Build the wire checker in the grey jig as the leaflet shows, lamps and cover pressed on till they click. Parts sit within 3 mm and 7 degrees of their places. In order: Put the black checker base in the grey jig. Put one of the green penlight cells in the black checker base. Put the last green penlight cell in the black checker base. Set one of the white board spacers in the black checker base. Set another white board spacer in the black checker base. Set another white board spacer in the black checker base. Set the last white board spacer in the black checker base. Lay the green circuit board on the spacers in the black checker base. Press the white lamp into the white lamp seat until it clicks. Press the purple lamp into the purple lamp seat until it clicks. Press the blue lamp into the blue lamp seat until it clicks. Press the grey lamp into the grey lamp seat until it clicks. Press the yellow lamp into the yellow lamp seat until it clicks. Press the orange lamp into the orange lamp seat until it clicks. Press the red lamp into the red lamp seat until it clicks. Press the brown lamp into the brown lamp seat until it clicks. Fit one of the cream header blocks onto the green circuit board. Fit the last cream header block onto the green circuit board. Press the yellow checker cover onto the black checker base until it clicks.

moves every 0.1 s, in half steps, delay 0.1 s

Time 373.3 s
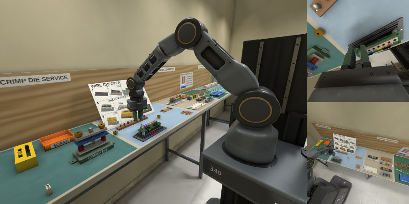C515 R471573433500600500589500546016e530478390

R445502572
R445504572
R450504565
R458506555502500500500
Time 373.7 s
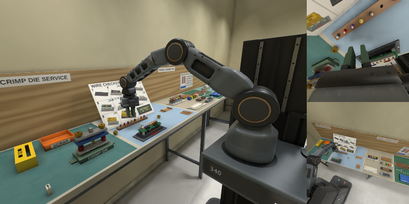C515 R459574448500600499589500546016e522494399

R474512537
R486518516
R495514505
R498508502
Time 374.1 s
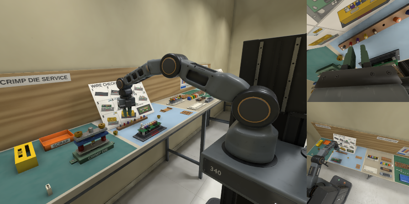C515 R456577454500600500589500546016e518502402

R498504500
hold
hold
hold
hold
